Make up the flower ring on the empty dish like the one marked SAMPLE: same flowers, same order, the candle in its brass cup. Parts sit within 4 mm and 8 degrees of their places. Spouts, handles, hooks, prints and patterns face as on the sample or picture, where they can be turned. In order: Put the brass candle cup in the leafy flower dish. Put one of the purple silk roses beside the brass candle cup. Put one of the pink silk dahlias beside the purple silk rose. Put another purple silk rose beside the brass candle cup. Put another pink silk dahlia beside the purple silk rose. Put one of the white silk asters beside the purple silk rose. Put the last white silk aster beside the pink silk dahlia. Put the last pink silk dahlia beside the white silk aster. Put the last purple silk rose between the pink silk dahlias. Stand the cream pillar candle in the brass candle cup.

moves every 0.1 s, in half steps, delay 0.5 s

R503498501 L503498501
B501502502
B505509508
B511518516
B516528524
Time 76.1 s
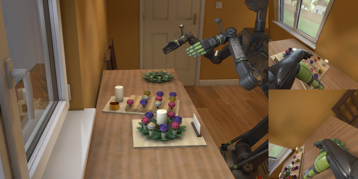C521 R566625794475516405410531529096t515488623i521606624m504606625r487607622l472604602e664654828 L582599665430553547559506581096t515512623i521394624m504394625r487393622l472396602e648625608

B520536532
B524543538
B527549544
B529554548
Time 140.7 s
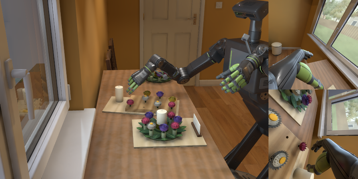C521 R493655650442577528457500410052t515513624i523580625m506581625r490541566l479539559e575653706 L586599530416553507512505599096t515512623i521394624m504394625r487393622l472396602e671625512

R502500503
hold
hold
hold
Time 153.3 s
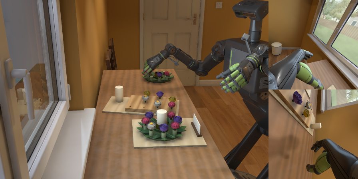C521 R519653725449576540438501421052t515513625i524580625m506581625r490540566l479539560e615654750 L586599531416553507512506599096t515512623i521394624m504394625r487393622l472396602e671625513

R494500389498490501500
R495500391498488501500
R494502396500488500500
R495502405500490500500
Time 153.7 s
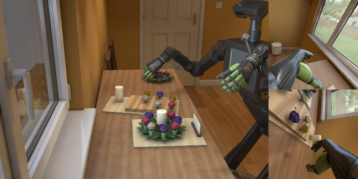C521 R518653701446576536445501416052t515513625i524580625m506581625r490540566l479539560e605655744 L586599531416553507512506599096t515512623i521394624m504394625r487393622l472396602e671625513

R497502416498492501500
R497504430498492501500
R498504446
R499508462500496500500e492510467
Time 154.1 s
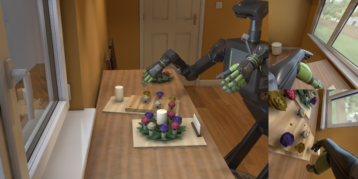C521 R516654678443576532452501412052t515513625i524580625m506581625r490540566l479539560e593657732 L586599530416553507512506599096t515512623i521394624m504394625r487393622l472396602e671625512

R501508476500496500500
hold
hold
hold
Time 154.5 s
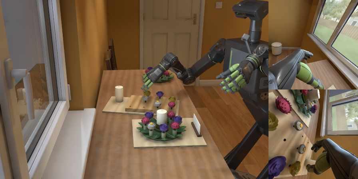C521 R515655662442576529456501410052t515513625i524580625m506581625r490540566l479539560e587659721 L586599530416553507512505599096t515512623i521394624m504394625r487393622l472396602e671625513

hold
hold
R502500503
R502500506
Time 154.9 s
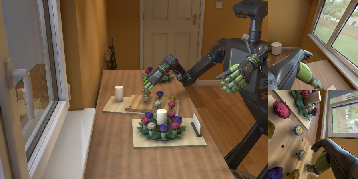C521 R515656658441576528458501409052t515513625i524580625m506581625r490540566l479539560e587660718 L586599530416553507512505599096t515512623i521394624m504394625r487393622l472396602e671625513

hold
hold
hold
R503516501497500499500
R503534498
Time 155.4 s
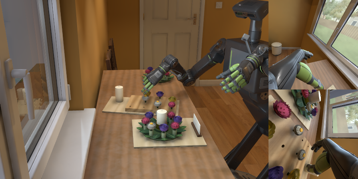C521 R515656659441576528458501409052t515513625i524580625m506581625r490540566l479539560e587660718 L586599530416553507512505599096t515512623i521394624m504394625r487393622l472396602e671625513

R502544499
R503542501
R502534503
R501524502
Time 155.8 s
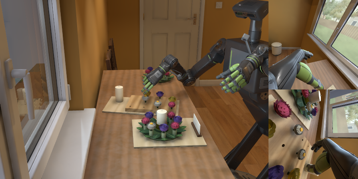C521 R515658659441576527458500409052t515513625i524580625m506581625r490540566l479539560e588661719 L586599530416553507512505599096t515512623i521394624m504394625r487393622l472396602e671625513

R501512502
hold
hold
hold
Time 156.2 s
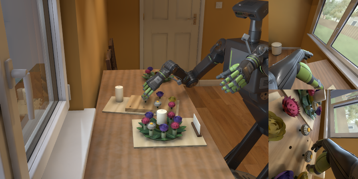C521 R515667658442577527458500409052t515513625i524580625m506581625r490540566l479539560e593664720 L586599530416553507512505599096t515512623i521394624m504394625r487393622l472396602e671625513

hold
Rt500506500i500494500m500494500
Rt500502500i500499500m500499500
Rt501507499i499497500m500497499r500500499l500500499
Rt500505500i500495500m500495500r499500500l500500499
Ri500495500m500495500l501500500
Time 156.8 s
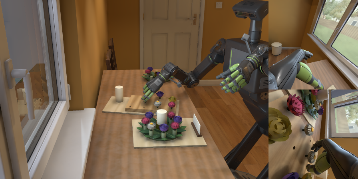C521 R515669658442577527458500409052t515513625i524580625m506581625r490540566l479539560e593664720 L586599530416553507512505599096t515512623i521394624m504394625r487393622l472396602e671625513

Rt500499500i500495500m500501500r500500501
Rt500502500i499500500m501500500
Rt500507499i500499500m500498500r500500499l500500499
Rt501512498i500497499m500494499r500500497l500500497
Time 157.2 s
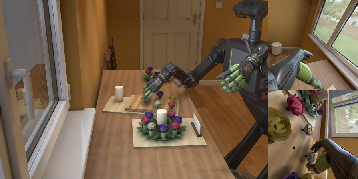C521 R515668658442576527458500409042t515519624i523576625m506576625r490540565l479539559e593664720 L586599530416553507512505599096t515512623i521394624m504394625r487393622l472396602e671625513

Rt501512498i500495499
Rt500507499r500500497l501500497
Rr500500497l501501497
Rm500495499
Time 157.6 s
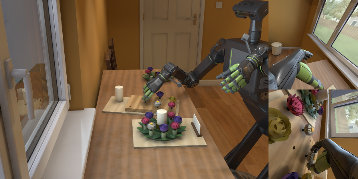C521 R515668658442576527458500409040t515519625i523574625m506576625r490540566l479539559e593664720 L586599530416553507512505599096t515512623i521394624m504394625r487393622l472396602e671625513

Rr500500497l500500498
Rt500507499r500500497l500500498
R501496502
R501488502
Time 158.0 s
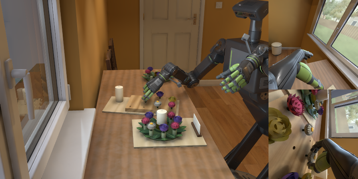C521 R515668658442576527458500409037t515522624i524572625m506574625r490540562l479539556e593664720 L586599530416553507512505599096t515512623i521394624m504394625r487393622l472396602e671625513

R501478502t500507499i500497500m500496499r500501499l500501499
R501468502
R502460503
R502448511t500508498i499496499m500495499r499501499l500501499
R504442524
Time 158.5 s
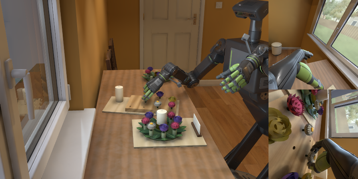C521 R515668658442577527458500409035t515522624i524571625m506573625r490540558l479540553e593664720 L586599530416553507512505599096t515512623i521394624m504394625r487393622l472396602e671625513

R509442547
R515450569t500507499i500497500r500502499
R519462591e526482564
R520472604e541482573
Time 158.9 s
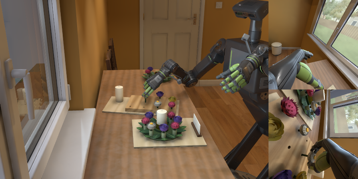C521 R515661659442577527458500409035t515522624i524571625m506573625r490541558l479541552e589661720 L586599530416553507512505599096t515512623i521394624m504394625r487393622l472396602e671625513

R521482608e553482577
R521488608e563482574
R521494608500500500500t500508499e569486565
R523496607e572492551
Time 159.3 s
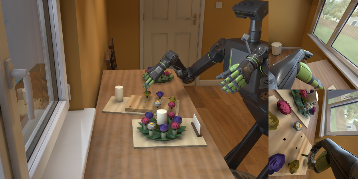C521 R517650670441576527458499409034t515523624i524570625m506573625r490542557l478542551e590656729 L586599530416553507512505599096t515512623i521394624m504394625r487393622l472396602e671625513

R521498608t500509498i499496499m500495499e568500534
R521496608t500510498e560504523
R521498608e555508514
R521498608t500509498i500496499e547508510
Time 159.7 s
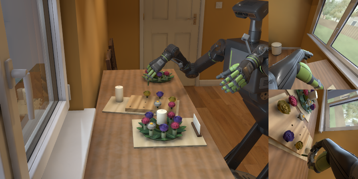C521 R521647693441577526458499409034t515523624i524570625m506572625r490543556l478542551e603653745 L586599531416553507512506599096t515512623i521394624m504394625r487393622l472396602e671625513

R519498609e538506506
R519498609
R521498608
R522498606
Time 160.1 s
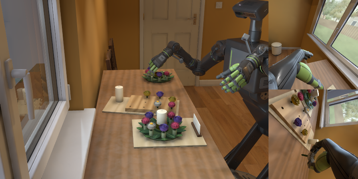C521 R526646716441576526459499409033t515523624i523570625m506572625r490543556l478542551e617654751 L586599531416553507512506599096t515512623i521394624m504394625r487393622l472396602e671625513

R520498607
R520498607
R520498607t500507499i499497500
R520498607t500505499i500498500m500496499
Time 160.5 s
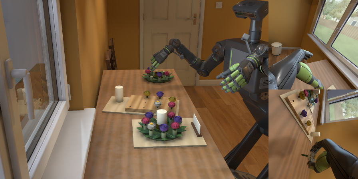C521 R530646739441576526458499409032t515524624i524570625m506572625r490543556l478542551e624654752 L586599531416553507512506599096t515512623i521394624m504394625r487393622l472396602e671625512

R520500607t500506499i500497500
R522502606t500505499i500498499
R522506606t500506499i499497499
R519512602t500507499
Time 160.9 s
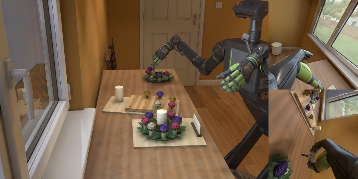C521 R535646762441577526458499409032t515524624i524570625m506572625r490543556l478542551e626652755 L586599531416553507512506599096t515512623i521394624m504394625r487393622l472396602e671625512

R518518593t500509499m500495499
R516524583t500510498i500496499
R511532564503502501500t500511498i500495499m500494498
R508536545t500510498
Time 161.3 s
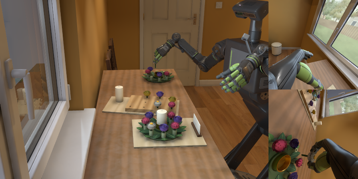C521 R539647786441577526459499409033t515523624i524570625m506572625r490543556l478542551e624645759 L586599531416553507512506599096t515512623i521394624m504394625r487393622l472396602e671625512

R507532524t500507499i500497500m500495499
R503524508t500505499i500498500m500496499
R500514500r500500501l500500501
Rt500505499m500497499r500499502l501499502
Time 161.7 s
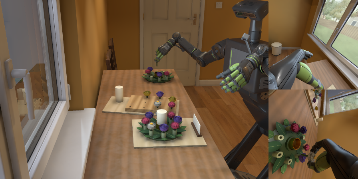C521 R543652805441577526459499409032t515523624i524570625m506572625r490543556l478542551e621637763 L586599531416553507512506599096t515512623i521394624m504394625r487393622l472396602e671625512

Rt500504499
Ri499499500r500499502l501499502
hold
Rt501506499r500500501
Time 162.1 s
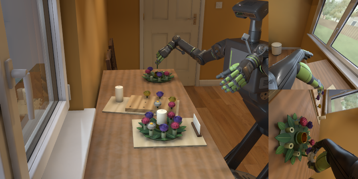C521 R544659810441577527458499409033t515523624i524570625m507572625r490543556l478542551e621637763 L586599531416553507512506599096t515512623i521394624m504394625r487393622l472396602e671625512

Rt501507499i500497499
R501496494t501508499m499496499r500500499l500500499
R500496493
Rl500501499
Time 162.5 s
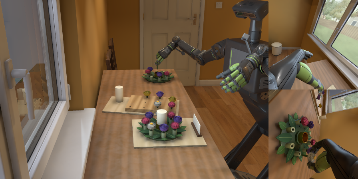C521 R544659810441576527458500409034t515522624i524570625m507572625r490542559l479540554e621637763 L586599531416553507512506599096t515512623i521394624m504394625r487393622l472396602e671625512

Rm500496499r500501499l500501499
hold
hold
R499502498504500499500
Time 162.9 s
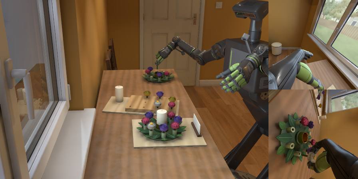C521 R544659810441576527458500409033t515523624i524570625m506572625r490542559l479540554e621638762 L586599531416553507512506599096t515512623i521394624m504394625r487393622l472396602e671625512

R499508498506500498500
R499516498
R501518497t500506499
R501518497
R501518497
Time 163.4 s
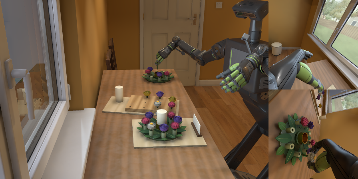C521 R543659809441576528458501409033t515523624i524570625m506572625r490542558l478541552e621638762 L586599531416553507512506599096t515512623i521394624m504394625r487393622l472396602e671625512

R501518497
R502518499
R502514499
R501508497
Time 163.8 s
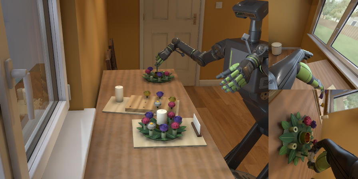C521 R543664809442576529458502409033t515523624i524570625m506572625r490542558l478541552e621640762 L586599531416553507512506599096t515512623i521394624m504394625r487393622l472396602e671625512

hold
hold
Rt499506499i499498500m500497499l500500501
Rt500503500i500499500m500498500
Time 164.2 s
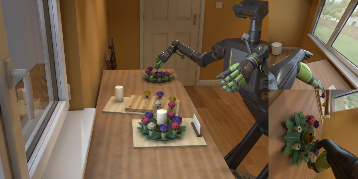C521 R543668810442576529458502409033t515523624i524570625m506572625r490542558l478541552e622641761 L586599531416553507512506599096t515512623i521394624m504394625r487393622l472396602e671625512

Rt500499500i500501500m500501500l500500499
Rt500497500i500502500m500503500l500500499
Rt500496500i500505500m500505500
Rt500491500i500509500m500508500r500500502l501499502
Rt500493500m500505500l501498503
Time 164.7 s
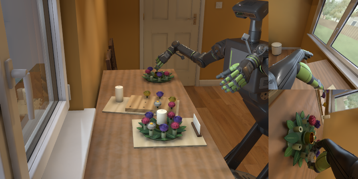C521 R543668809442576529458502409033t515523624i524570625m506572625r490542558l478541553e622641761 L586599531416553507512506599096t515512623i521394624m504394625r487393622l472396602e671625512

Rr500497504l500499502
Rr500498504l501498503
Rr500499502
Rr500500502l501499503
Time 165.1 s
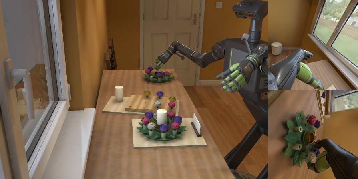C521 R543668809442576529458502409041t515519625i524574625m506576625r490542558l478541552e622641761 L586599531416553507512506599096t515512623i521394624m504394625r487393622l472396602e671625512

R499490498r500500502
R499482498
R501470497r500500502l500500501
R502462496
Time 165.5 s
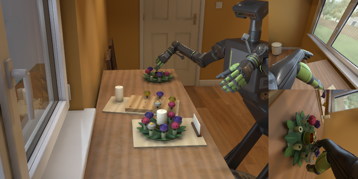C521 R543668809442576529458502409052t515513625i524580625m506580625r490540562l479539556e622641761 L586599531416553507512506599096t515512623i521394624m504394625r487393622l472396602e671625512

R500458486500498500500l500501501
R498456468500494500500
R496464443500492500500
R496474421500490500500l500500501
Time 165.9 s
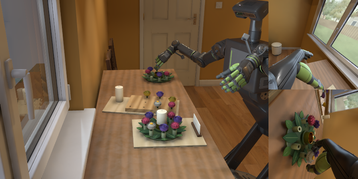C521 R543666809442576529458502409052t515513625i524580625m506580625r490540564l479538558e621640761 L586599531416553507512506599096t515512623i521394624m504394625r487393622l472396602e671625512

R495484405499488498500e522534483
R494486396499486498500
R493490392499484498500
R493494392497484499500
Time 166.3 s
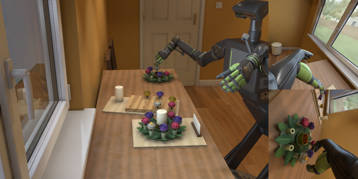C521 R543658805441576527460502408052t515513625i524580625m506580625r490540566l479539559e623641761 L586599531416553507512506599096t515512623i521394624m504394625r487393622l472396602e671625512

R492496393498486501500
R492498393498486501500
R493500392497484499500
R493500392497484499500
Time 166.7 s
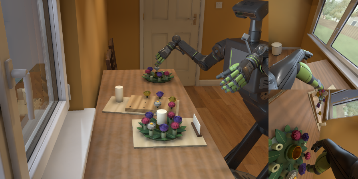C521 R542654785440577522469503405052t515513625i524580625m506580625r490540566l479539560e627649757 L586599531416553507512506599096t515512623i521394624m504394625r487393622l472396602e671625513

R492498393499486498500
R492498393500486500500
R493498395498484501500
R493498395497484499500
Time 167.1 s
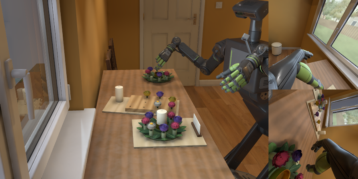C521 R540654762438577516479503402052t515513625i524580625m506580625r490540566l479539560e628655752 L586599531416553507512506599096t515512623i521394624m504394625r487393622l472396602e671625513

R493498395497486499500
R493500395499486498500
R495500393499486498500
R493498395498486501500
